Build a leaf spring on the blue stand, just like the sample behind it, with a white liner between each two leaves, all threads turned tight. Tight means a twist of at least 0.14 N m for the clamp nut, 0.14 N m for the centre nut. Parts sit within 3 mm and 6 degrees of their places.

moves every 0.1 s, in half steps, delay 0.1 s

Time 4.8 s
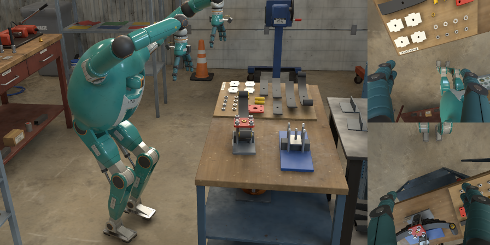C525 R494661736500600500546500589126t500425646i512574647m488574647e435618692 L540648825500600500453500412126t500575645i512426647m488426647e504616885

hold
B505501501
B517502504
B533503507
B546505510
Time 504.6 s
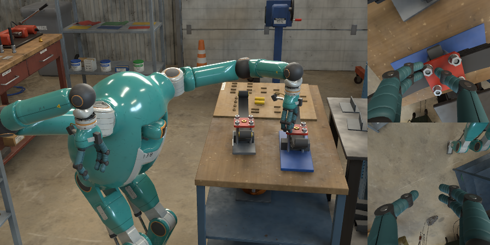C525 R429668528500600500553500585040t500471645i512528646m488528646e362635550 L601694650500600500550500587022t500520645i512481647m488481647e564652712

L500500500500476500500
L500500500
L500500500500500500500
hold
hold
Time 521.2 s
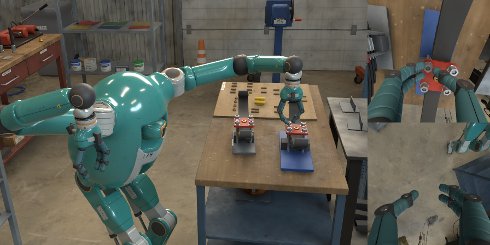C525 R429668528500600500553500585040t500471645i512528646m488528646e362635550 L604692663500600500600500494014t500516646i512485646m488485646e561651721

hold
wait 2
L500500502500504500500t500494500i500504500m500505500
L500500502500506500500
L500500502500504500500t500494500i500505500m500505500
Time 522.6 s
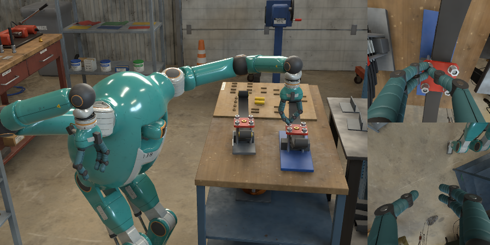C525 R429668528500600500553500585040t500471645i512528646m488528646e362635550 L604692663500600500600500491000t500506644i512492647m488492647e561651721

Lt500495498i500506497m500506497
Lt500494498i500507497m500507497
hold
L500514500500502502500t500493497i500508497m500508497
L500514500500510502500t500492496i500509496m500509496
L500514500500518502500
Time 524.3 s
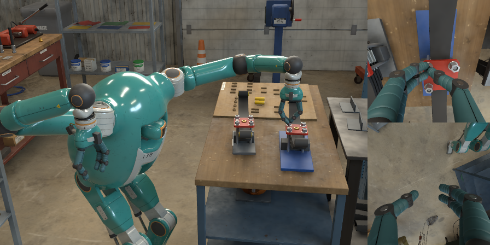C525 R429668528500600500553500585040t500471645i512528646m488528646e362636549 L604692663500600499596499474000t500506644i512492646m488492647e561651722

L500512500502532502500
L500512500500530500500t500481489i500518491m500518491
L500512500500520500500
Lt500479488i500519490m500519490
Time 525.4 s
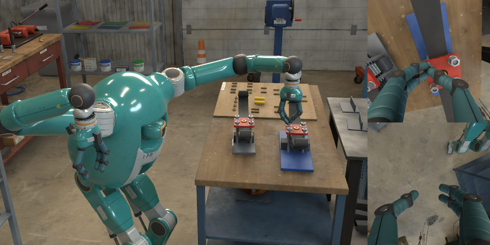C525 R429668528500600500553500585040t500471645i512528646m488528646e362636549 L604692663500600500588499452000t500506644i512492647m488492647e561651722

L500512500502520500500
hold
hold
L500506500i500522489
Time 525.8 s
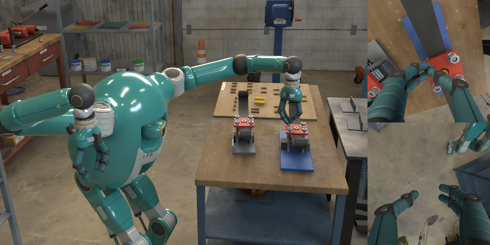C525 R429668528500600500553500585040t500471645i512528646m488528646e362636549 L604692663501600500581499442000t500506644i512492647m488493647e561651722

L500498500500500500500t500484490i500515492m500515492
L504476497500498500500t500498498i500503497m500503497
L514454496500494500500t500508502i500495500m500494500
L543454492500482498500t500512503i500493500m500493500
L567488486500472500500i500492502
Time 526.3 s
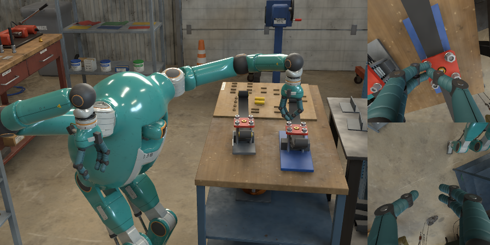C525 R429667528500600500553500585040t500471645i512528646m488528646e362636549 L605687663501600500583499444000t500505643i512493645m488493645e561649720

L565516487500472500500t500505501
L547534491502478500500i500499500
L524534497
L508526499
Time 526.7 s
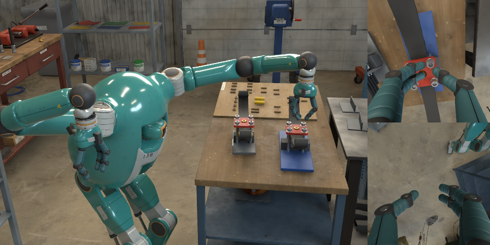C525 R429668528500600500553500585040t500471645i512528646m488528646e362636549 L618688660500600500592500461014t500516646i512485647m488485647e564650708

L500514502
hold
hold
hold
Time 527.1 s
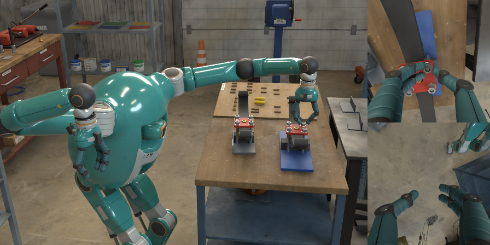C525 R429668528500600500553500585040t500471645i512528646m488528646e362636549 L619692660500600500592500462014t500516646i512486646m488485647e564651708

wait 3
L502502498
hold
L500500498
hold
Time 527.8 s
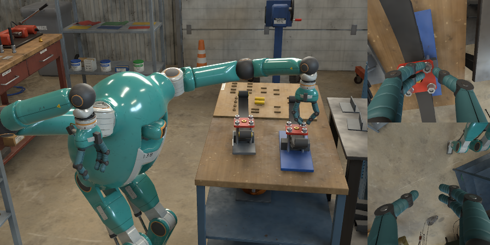C525 R429668528500600500553500585040t500471645i512528646m488528646e362636549 L619692660500600500592500462014t500516646i512485646m488485647e564651707

hold
L500500500498502500500t500495500i500504500m500504500
L498500500498504500500t500494500i500505500m500505500
Lt500494500m500505500
Lt500494500i500505500m500505500
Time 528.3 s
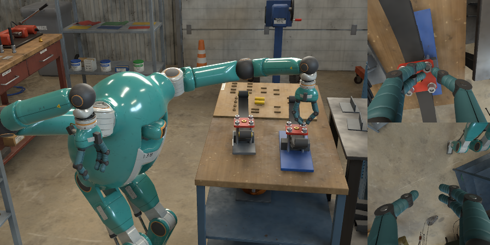C525 R429668528500600500553500585040t500471645i512528646m488528646e362636549 L618692660500600500592500461008t500512646i512487647m488488647e564651708

L500502500t500500499i500506500m500505500
Lt500500499m500505500
Lt500497499i500503499m500501500
Lt500492497i500506497m500503498
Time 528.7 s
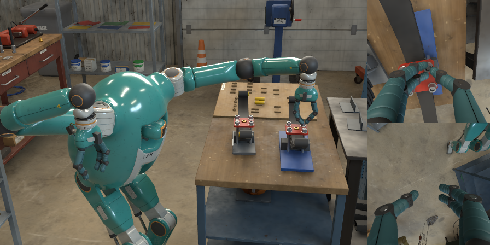C525 R429668528500600500553500585040t500471645i512528646m488528646e362636549 L618692660500600500592500460002t500511646i512490648m488494647e564651708

L502510500t500491497m500503498
L500514500t500492497i500507497m500504498
Lt500494498m500505498
Lt500493498i500508497
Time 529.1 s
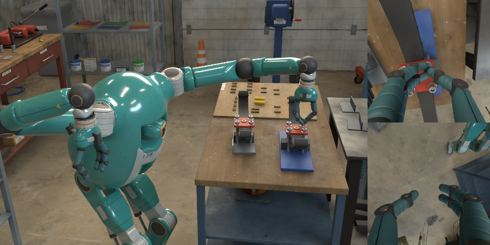C525 R428668528500600500553500585040t500471645i512528646m488528646e362636550 L618692660501600499592499460000t500506644i512490647m488494646e564651709

L502514500502500502500t500492497i500509496m500506497
hold
Lt500491496i500510496m500508497
L500514500i500511495m500509496
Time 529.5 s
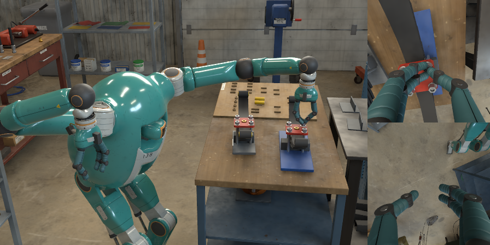C525 R428668528500600500553500585040t500471645i512528646m488528646e362636549 L618692660501600500592499460000t500505644i512489647m488493646e564651708

L500514500500510502500t500490495i500512495
L500514500500518502500
L500514500500522502500t500488494i500513494m500510495
L500514500502522502500
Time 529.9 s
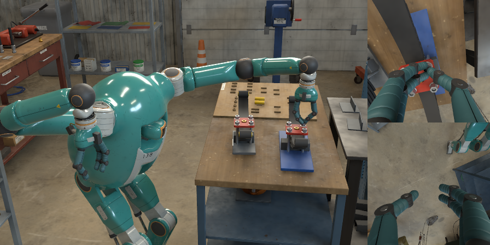C525 R429668528500600500553500585040t500471645i512528646m488528646e362636549 L618692660501600499588499453000t500505644i512490647m488494646e564651708

L500514500502514502500t500487493i500515493m500511494
hold
Lt500485492i500516493m500513494
L500514500500502502500
Lt500484491i500517492m500514493
hold
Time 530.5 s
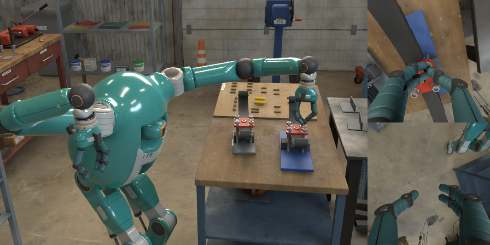C525 R429668528500600500553500585040t500471645i512528646m488528646e362636549 L618692660500600499584499445000t500505644i512489647m488494646e564651708

L500514500502504500500t500482490i500519491m500515492
L500514500502512500500
L500514500500522502500t500481489i500520491m500516492
L500514500500528502500
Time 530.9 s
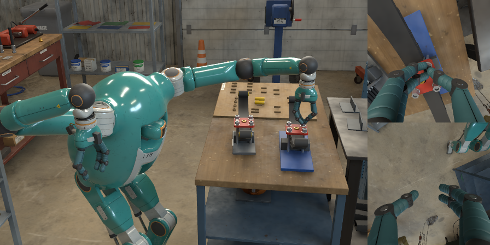C525 R428668528500600500553500585040t500471645i512528646m488528646e362636549 L618692660501600500581499441000t500505644i512489647m488494646e564651708

L500514500500526502500t500479488i500521490m500517491
L500514500502516502500
L500514502502508502500t500478487i500523489m500518490
hold
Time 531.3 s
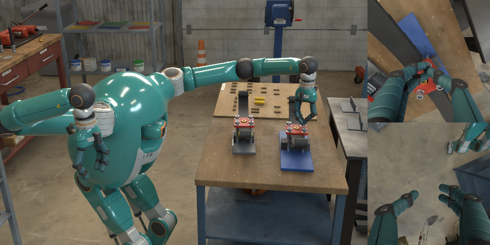C525 R428668528500600500553500585040t500471645i512528646m488528646e362636549 L618692660501600500571499430000t500505644i512489648m488495646e564651708

Lt500477486i500524488m500519490
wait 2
L500508500500500502500t500479487i500522489m500516490
L500498498500498500500t500491495i500512494m500506496
L500474498500496500500t500505500i500501498m500495499
L500454498500492500500t500511502i500497499m500490501
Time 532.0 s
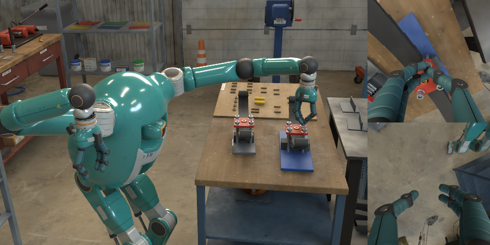C525 R429668528500600500553500585040t500471645i512528646m488528646e362636549 L618692660501600500571499430000t500505644i512489648m488495646e564651708

L498476500500482500500i500494500
L501520504500474502500i500495501
L503534504500482502500
L500528502m500499500
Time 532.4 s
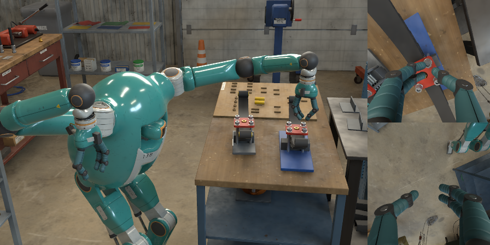C525 R429668528500600500553500585040t500471645i512528646m488528646e362636549 L618688660500600500579500439012t500515645i512486646m488486647e564650707

L498514500
hold
L500502500
hold
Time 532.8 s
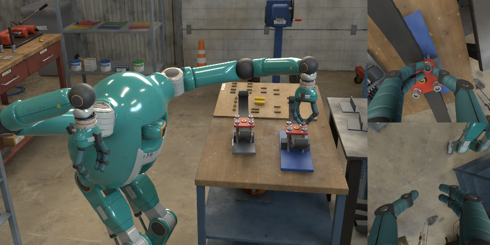C525 R429668528500600500553500585040t500471645i512528646m488528646e362636549 L618692660500600500581500441014t500516646i512485647m488485647e564651708

hold
hold
L502498500500486500500
L502496502500472500500
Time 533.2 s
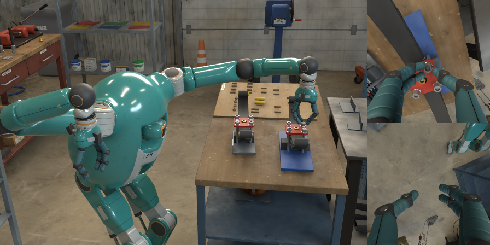C525 R429668528500600500553500585040t500471645i512528646m488528646e362636549 L618692660500600500582500442014t500516646i512485647m488485647e564651708

L502498502500468500500
L502500502500470500500
L500502500500482500500
L500504500
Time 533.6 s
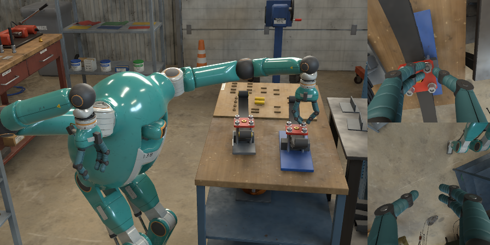C525 R429668528500600500553500585040t500471645i512528646m488528646e362636549 L619691660500600500592500462014t500516646i512485647m488485647e564651707

hold
hold
hold
L500500500500504500500t500494500i500505500m500505500
L500500500500508500500
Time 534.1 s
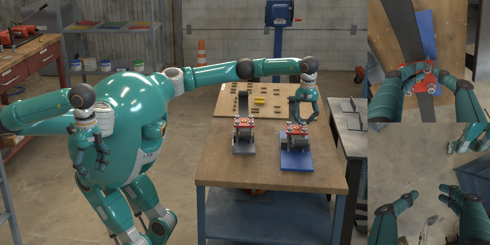C525 R429668528500600500553500585040t500471645i512528646m488528646e362636549 L619692660500600500593500462014t500516646i512485647m488485647e564651708

Lt500494500i500505500m500505500
Li500505500m500506500
Lt500500499i500505500m500506500
Li500506499m500506499
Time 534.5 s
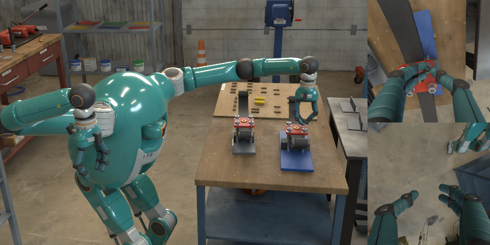C525 R429668528500600500553500585040t500471645i512528646m488528646e362636549 L619692660500600500591500459004t500511646i512490647m488490647e564651708

Lt500492497i500505498m500505497
L502504500
L502508500i500504497m500505497
L502514500t500495498i500505497
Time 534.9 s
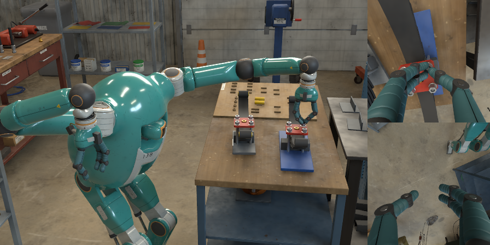C525 R429668528500600500553500585040t500471645i512528646m488528646e362636549 L618692660500600500591500459000t500506644i512492647m488492647e564651708

Lt500495498i500506497m500507497
Lt500494498i500507497
Lt500494497i500508497m500508497
Lt500493497
L500514500502502500500t500492496i500509496m500509496
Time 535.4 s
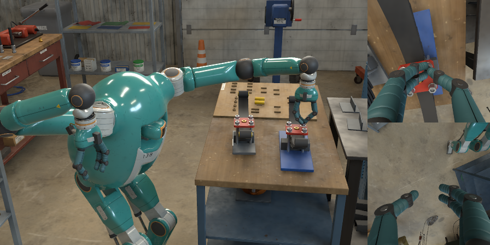C525 R428668528500600500553500585040t500471645i512528646m488528646e362636549 L619692660500600499591500459000t500505644i512491647m488491647e564652708

L500514500502508500500
L502514500500514502500t500490495i500510495m500511495
L502514500500518502500
L500514500502518500500t500489495i500512495m500512495
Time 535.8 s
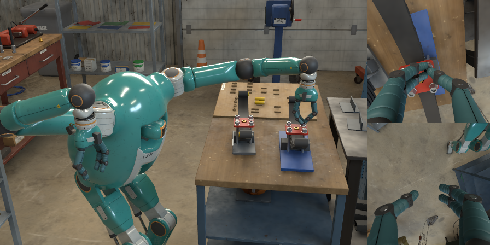C525 R428668528500600500553500585040t500471645i512528646m488528646e362636549 L619692660500600499588500453000t500505644i512491647m488491646e564652708

L500514500502512500500t500488494
Lt500487494i500514494m500513494
L502514502500502502500
Lt500486492i500515493m500514493
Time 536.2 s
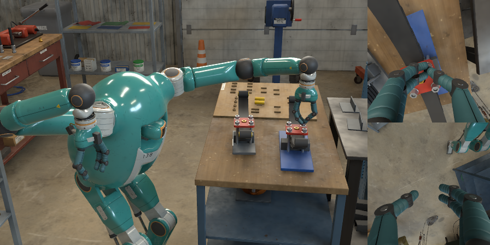C525 R428668528500600500553500585040t500471645i512528646m488528646e362636549 L618692660501600500585499447000t500505644i512490647m488492647e564652708

hold
Lt500484492i500517493m500515493
L500514502502502502500
L500514502502508502500t500483491i500518492m500517492
L500514502500516502500t500482490i500518491
L500514502500518502500
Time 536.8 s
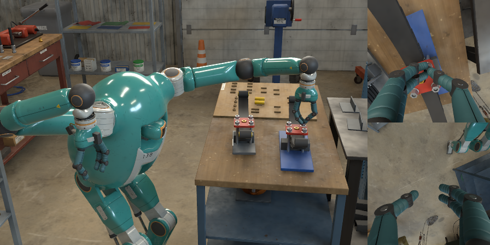C525 R428668528500600500553500585040t500471645i512528646m488528646e362636549 L618692660500600500584499446000t500505644i512490647m488492647e564652708

L500514502502518500500t500480488i500520490m500518490
hold
hold
Lt500478487i500522489m500519490
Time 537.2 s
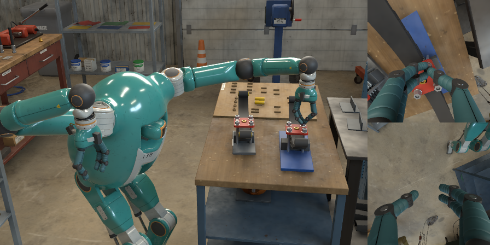C525 R428668528500600500553500585040t500471645i512528646m488528646e362636549 L618692660501600500578499437000t500505644i512490647m488492647e564652708

Lt500478486m500520489
Lt500477486i500523488
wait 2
L500508500t500484491i500517492m500514493
L500498498500500500500t500499498i500505497m500502497
L497480496t500509501i500497499m500494499
L491460493t500511502i500495499m500492500
L468458476500508500500
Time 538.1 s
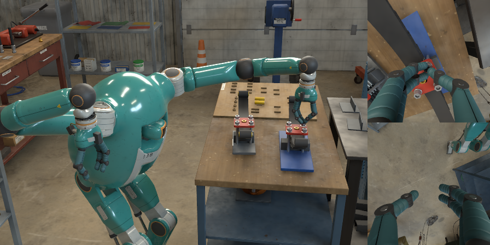C525 R429668528500600500553500585040t500471645i512528646m488528646e362636549 L618690660501600500578499437000t500507643i512490646m488492645e564651708

L446474461500516502500m500496501
L440496458500518502500
L442514462500516502500
L455528470500512502500
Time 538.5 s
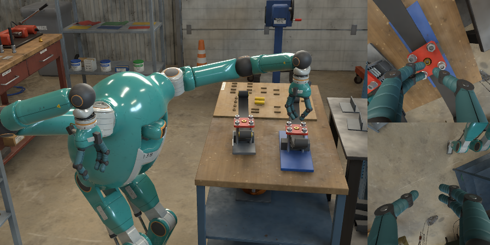C525 R429668528500600500553500585040t500471645i512528646m488528646e362636549 L609684653501600500572499430014t500516645i512485646m488485646e564649708

L473532482500508502500
L487530492e501504504
L495522497e499504506
L500510500e500502502
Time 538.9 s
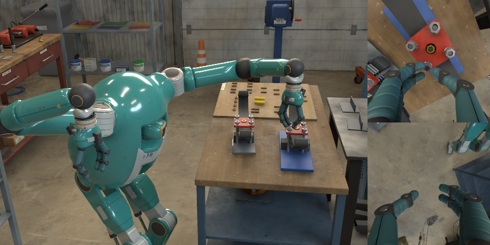C525 R429668528500600500553500585040t500471645i512528646m488528646e362636550 L602691648500600500567500426015t500516646i512485646m488485646e564651710

hold
hold
L500500500500502500500
hold
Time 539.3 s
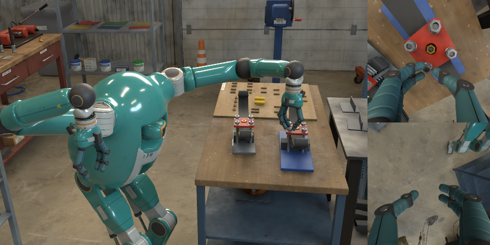C525 R429668528500600500553500585040t500471645i512528646m488528646e362636549 L602692648500600500567500426015t500516646i512485646m488485646e564652710

L500500500500500500500
hold
hold
L500500500500504500500t500495500i500504500m500504500
L500500500500508500500
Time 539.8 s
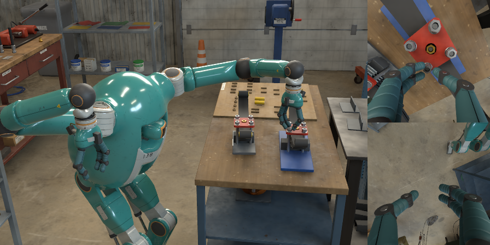C525 R429668528500600500553500585040t500471645i512528646m488528646e362636549 L602692648500600500567500425014t500516646i512485646m488485646e564652710

Lt500495500i500504500m500504500
Lt500495500i500504500m500505500
Lt500495500i500504500
Lt500500499i500504500m500505500
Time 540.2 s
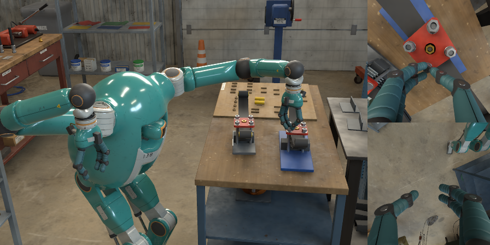C525 R429668528500600500553500585040t500471645i512528646m488528646e362636550 L602692648500600500564500423004t500510646i512489646m488490647e564652710

Lt500501499i500505500m500505500
L500504500i500506500m500501500
L500508498t500494498i500504498m500504498
L502514498t500492497i500505497m500505497
Lt500492497m500506497
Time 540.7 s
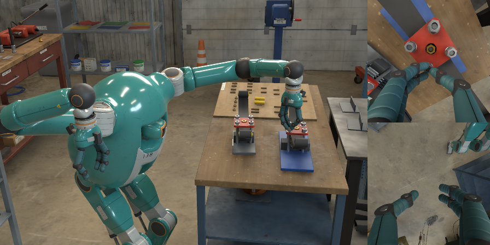C525 R429668528500600500553500585040t500471645i512528646m488528646e362636549 L601692649500600500564500423000t500509645i512492647m488492647e564652710

Lt500494498i500506497
L502512498t500494498i500507497m500507497
Lm500508497
L502512498500502500500t500493497i500508496
L502512498500510500500i500509496m500510496
L502512498500518502500t500492496i500510496
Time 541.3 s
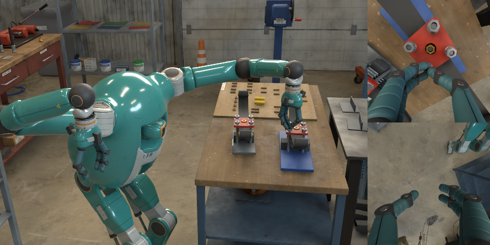C525 R429668528500600500553500585040t500471645i512528646m488528646e362636549 L601692649500600500564500423000t500506644i512491647m488492646e564652710

L500512498500522502500
L500512498500522500500t500490495i500511495m500511495
L502512498500516500500
Lt500488494i500513494m500512494
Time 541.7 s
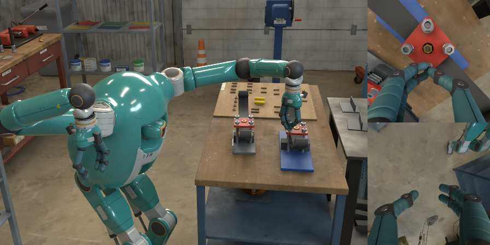C525 R429668528500600500553500585040t500471645i512528646m488528646e362636549 L601692648500600500552499415000t500506643i512490647m488492646e564652710

hold
Lt500487494i500515494m500514494
hold
Lt500486492i500516493m500515493
hold
L500512500500514500500t500484491i500517492m500516492
L500512500500528500500
